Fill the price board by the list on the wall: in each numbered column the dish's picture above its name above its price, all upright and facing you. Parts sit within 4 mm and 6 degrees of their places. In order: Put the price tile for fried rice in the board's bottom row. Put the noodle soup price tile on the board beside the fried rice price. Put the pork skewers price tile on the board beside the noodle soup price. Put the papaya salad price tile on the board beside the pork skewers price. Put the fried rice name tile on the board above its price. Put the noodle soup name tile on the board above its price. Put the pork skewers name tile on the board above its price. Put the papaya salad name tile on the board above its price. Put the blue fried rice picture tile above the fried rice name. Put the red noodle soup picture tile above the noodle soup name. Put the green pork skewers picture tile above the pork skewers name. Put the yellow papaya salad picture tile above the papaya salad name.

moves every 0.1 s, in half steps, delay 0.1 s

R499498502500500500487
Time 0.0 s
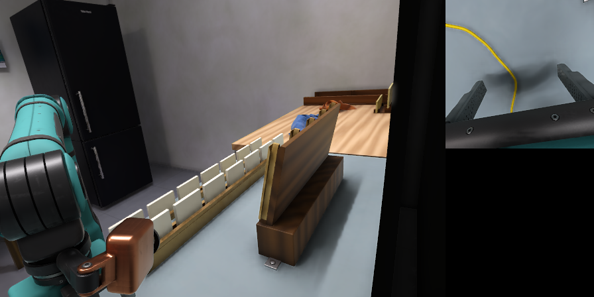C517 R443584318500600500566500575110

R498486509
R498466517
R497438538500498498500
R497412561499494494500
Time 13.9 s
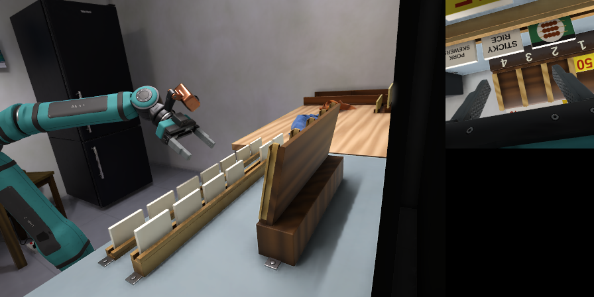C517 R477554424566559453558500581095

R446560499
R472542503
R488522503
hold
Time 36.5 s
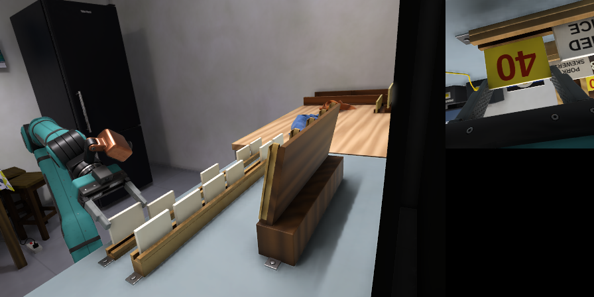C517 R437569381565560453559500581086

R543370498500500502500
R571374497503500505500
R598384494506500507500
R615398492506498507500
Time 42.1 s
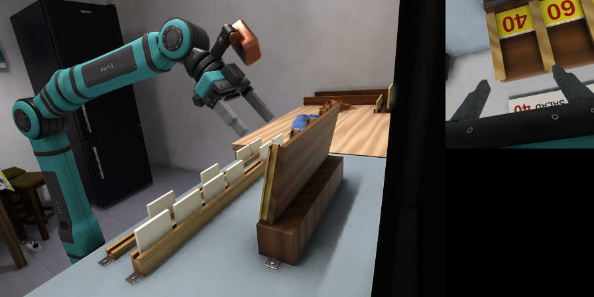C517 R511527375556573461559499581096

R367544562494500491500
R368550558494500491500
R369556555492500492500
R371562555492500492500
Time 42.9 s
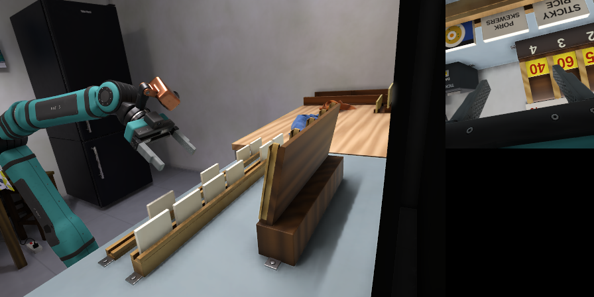C517 R466548396564562454558500581096

R422580534497500497500
R450568523
R471552515
R487530507
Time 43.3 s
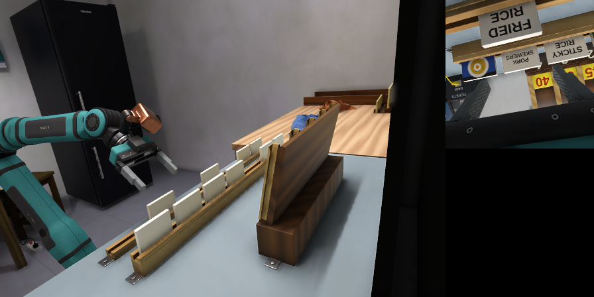C517 R453561401566559453558500581096

hold
R500502502
hold
hold
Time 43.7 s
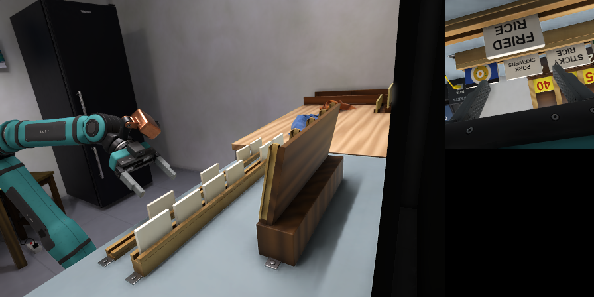C517 R452564402565559453558500581096

hold
hold
R502500500
hold
hold
R502500501
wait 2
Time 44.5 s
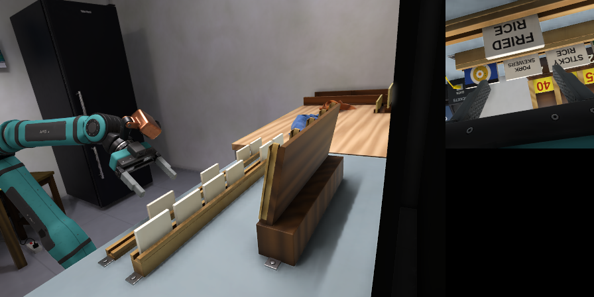C517 R452564402565559453558500581096

hold
R500516500
R500532502
R500546502
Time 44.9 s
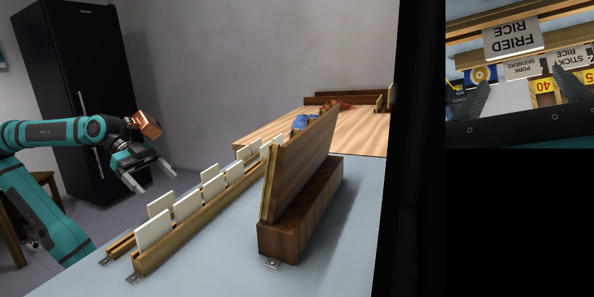C517 R452566402565559453558500581096

R500548502
R500542500
R500532500
R500518500
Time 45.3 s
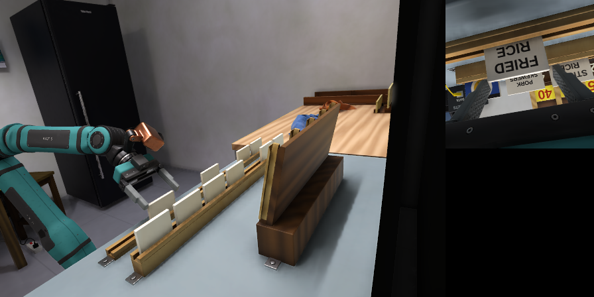C517 R452574402565559453558500581096

R500508502
hold
hold
hold
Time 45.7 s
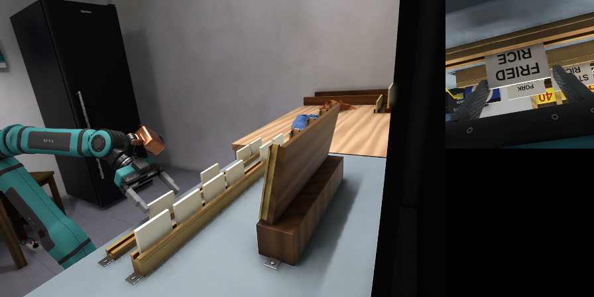C517 R452576402565559453558500581096

R500498500500500500480
hold
hold
hold
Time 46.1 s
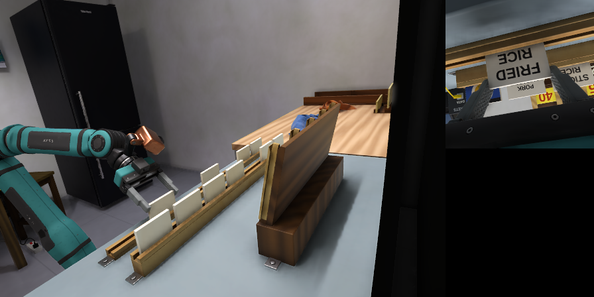C517 R452576402565559453558500581086

hold
R500496500
R500486500
R500468500
R504440501
R509410504
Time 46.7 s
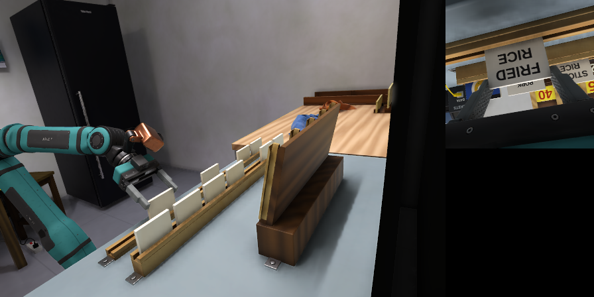C517 R452572402565559453558500581086

R527388510502500501500
R552378520
R581384529503500503500
R606396537503500505500
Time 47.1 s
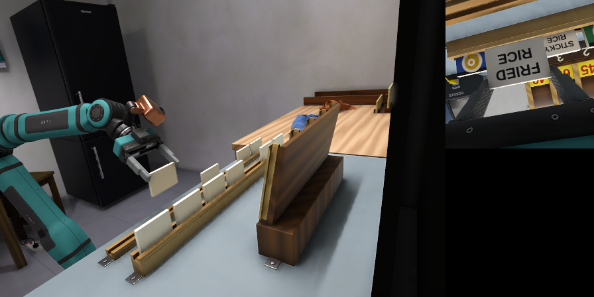C517 R458553404565561454559500581086

R622412542503500505500
R630424544503498505500
R635434545503498505500
R637440544505498505500
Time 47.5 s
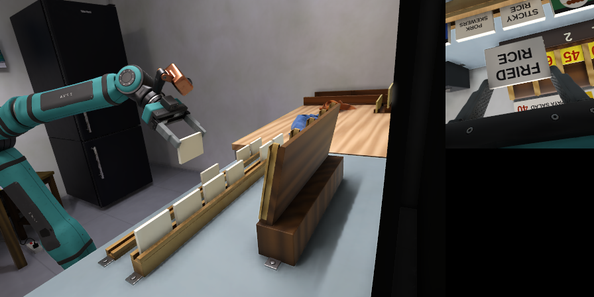C517 R479538411562564455559500581086

R639446544505500505500
R641450543505500505500
R641454543503500505500
R642456541503500505500
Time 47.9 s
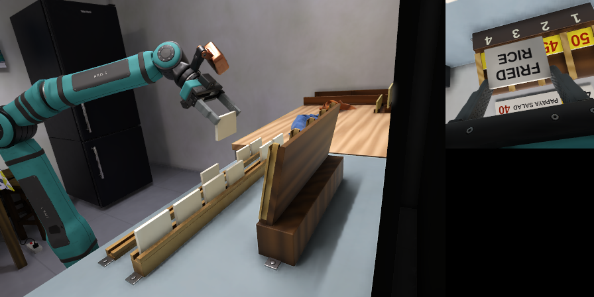C517 R504528418559568457559500581086

R644458538503500505500
R645460534503498505500
R646464532503498505500
R647468527505500505500
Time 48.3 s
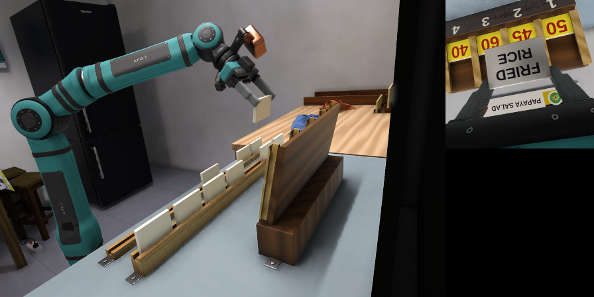C517 R530521425556572459558500581086

R647472521505500505500
R648474515
R639480505502500501500
R625488496
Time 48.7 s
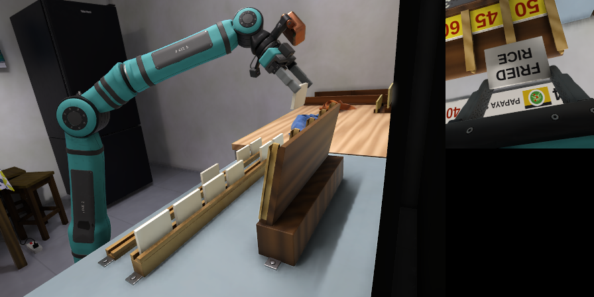C517 R556517429554575461558500581086

R597496484500500500500
R569502479
R538504480
R516502488
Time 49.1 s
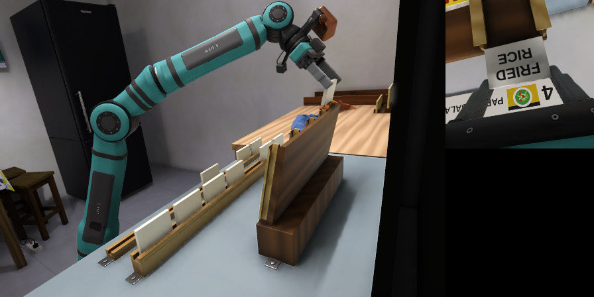C517 R574517426553575461559500581086

hold
hold
hold
hold
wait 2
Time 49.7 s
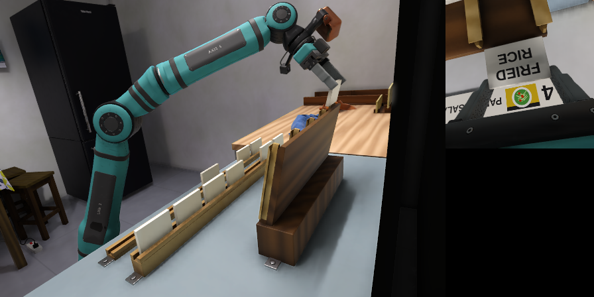C517 R575518425554575461559500581086

R494494500
hold
hold
R496496499
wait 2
R494504500
R492510502500500498500
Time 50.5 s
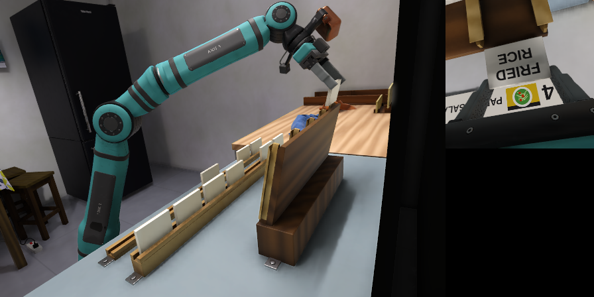C517 R575517425554575461559500581086

R490522502
R491528504
R491538504
R489538505
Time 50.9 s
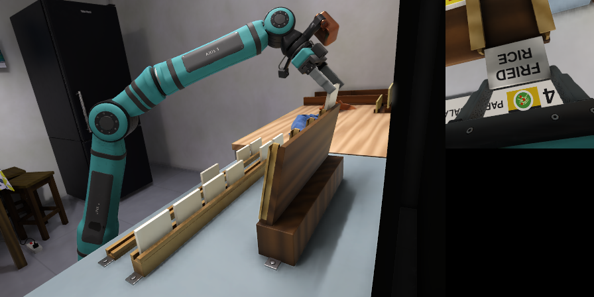C517 R574521426554574461559500581086

R491536504
R491528504
R494516501
hold
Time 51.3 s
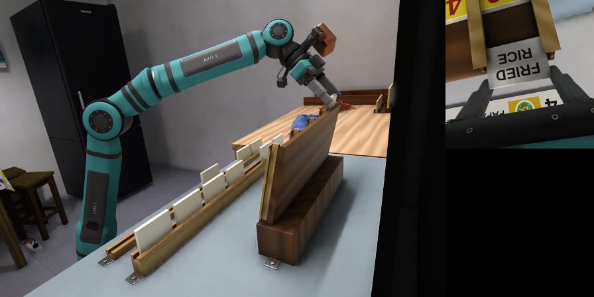C517 R573528427554574461558500581086

R496498499
hold
hold
R496496501500500500510
hold
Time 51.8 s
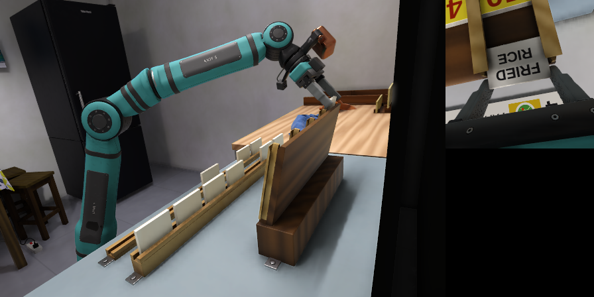C517 R572529427554575461558500581086

hold
hold
hold
R494494501
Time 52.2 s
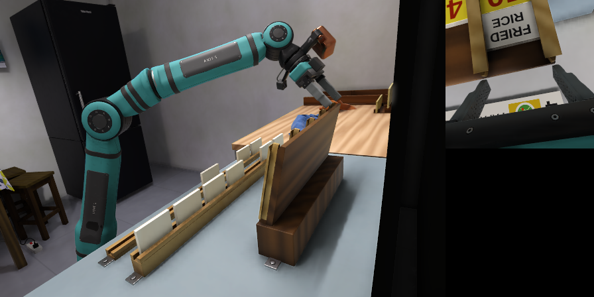C517 R572529427554575461558500581096

R487490507
R475484516
R458482539500500498500
R441486568497500495500
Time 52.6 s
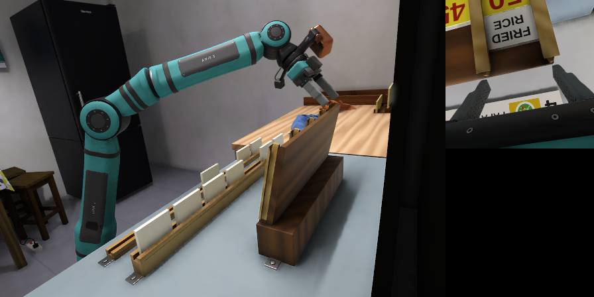C517 R570527429554575461559500581096

R434498601494500491500
R435514621491500488500
R446532631490500486500
R457546634490500484500
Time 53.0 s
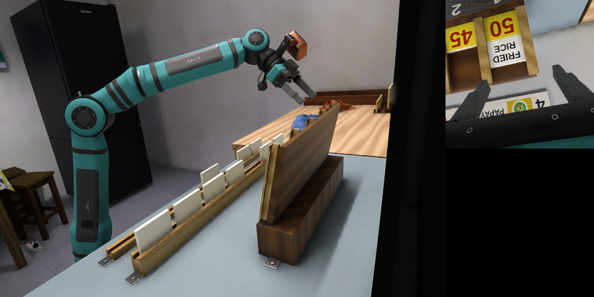C517 R560528446558570458559500581096

R463554635490500484500
R469558633490498484500
R471564631490498486500
R474572626490498486500
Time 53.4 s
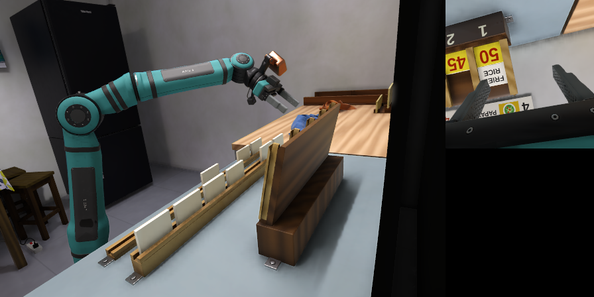C517 R554538470565560453558500581096

R477576615491500488500
R479576598494500491500
R483566572
R484556545
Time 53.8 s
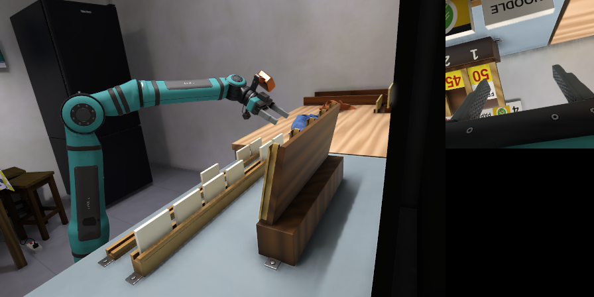C517 R550552490569553450558500581096

R487536522
R490518509
hold
hold
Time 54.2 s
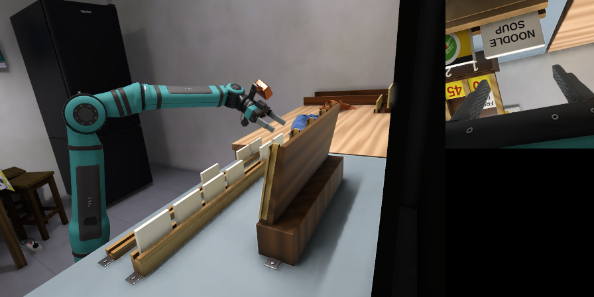C517 R549558494569553451558500581096

hold
R498512500
R498530500
R499546502
R498546500
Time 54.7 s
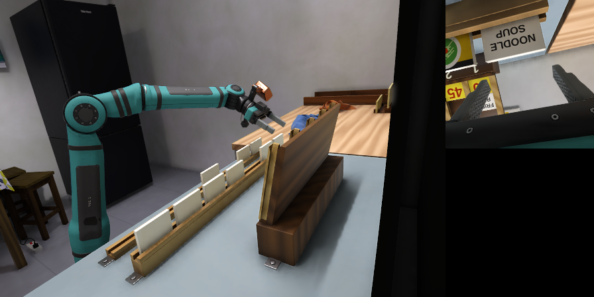C517 R549561494569553451558500581096

R496540501
R496528499
R496516499
hold
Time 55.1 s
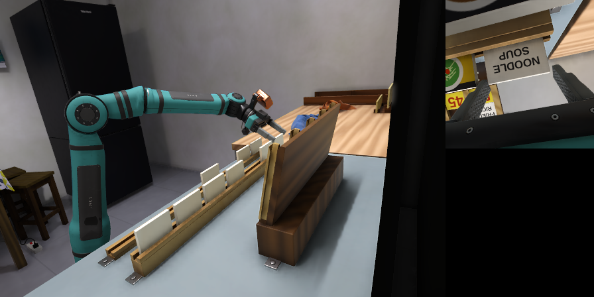C517 R549568495569553451558500581096

hold
hold
R498496500500500498480
hold
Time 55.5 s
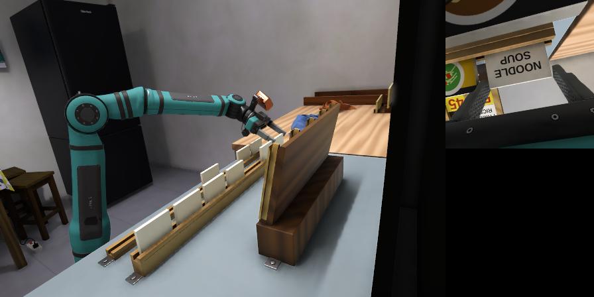C517 R549569495569553451558500581096

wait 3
R496494499
R496490499
R496476499
R498458500
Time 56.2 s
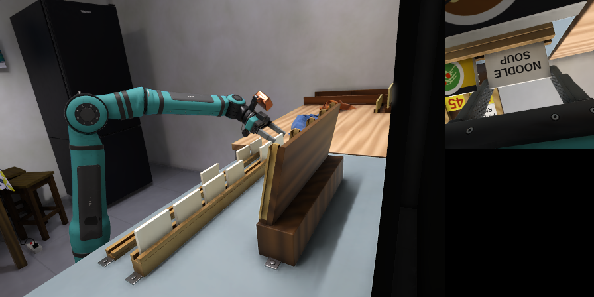C517 R549569495569553451558500581086

R497428497
R495402489
R494380467502500501500
R491376440503500503500
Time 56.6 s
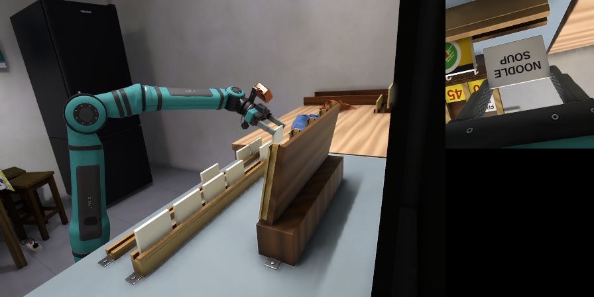C517 R549559494569553451558500581086

R490386412506500507500
R488400394504500507500
R489412379506500507500
R491424372506500507500
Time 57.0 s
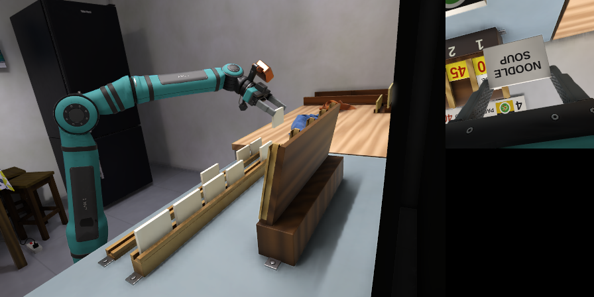C517 R548539481567557452558500581086

R494432368506500509500
R497440365504500509500
R499444362504502507500
R502450359504502507500
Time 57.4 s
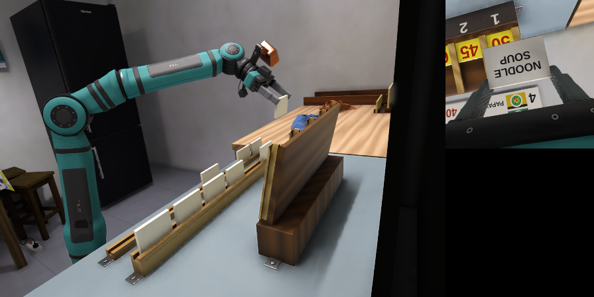C517 R547527458564562455558500582086

R508456360506500507500
R514460358506500509500
R523466360506500507500
R530470365503502505500
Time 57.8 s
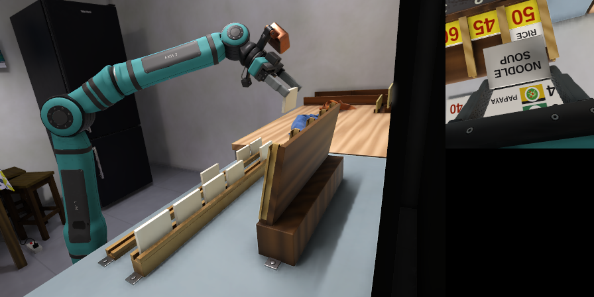C517 R548519433561567457558500582086

R538482381
R543492401500500502500
R542500430
R534504454
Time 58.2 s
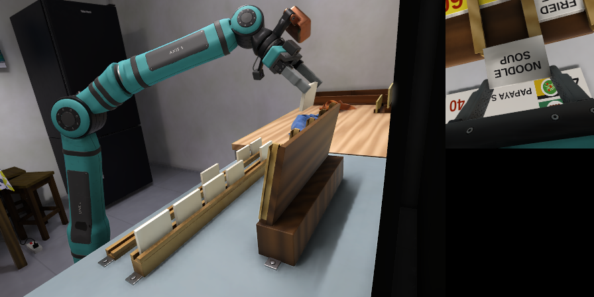C517 R555516411558570459558499581086

R519504479
hold
hold
hold
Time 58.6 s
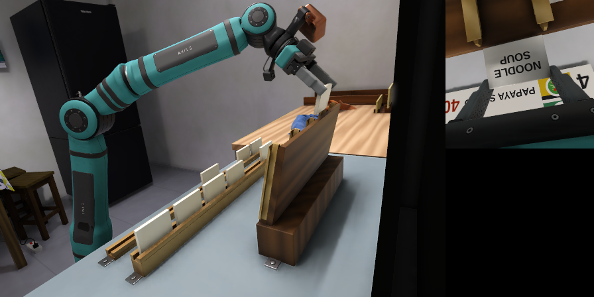C517 R560517405558570459558500581086

hold
R496504501
R495512503498500499500
R493522504
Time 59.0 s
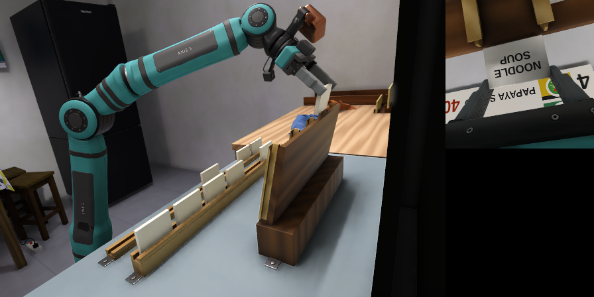C517 R560518405558570459558500581086

R491530504
R489536505
R489540505
R493538504
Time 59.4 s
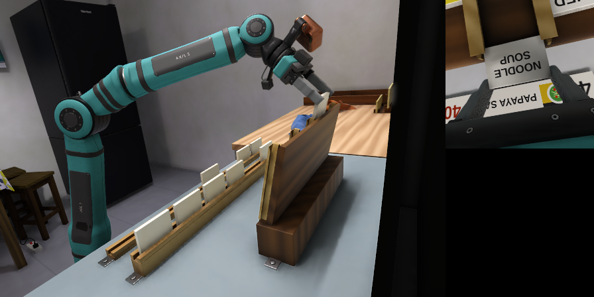C517 R559523406559569458558500581086

R493530504
R494516501
hold
hold
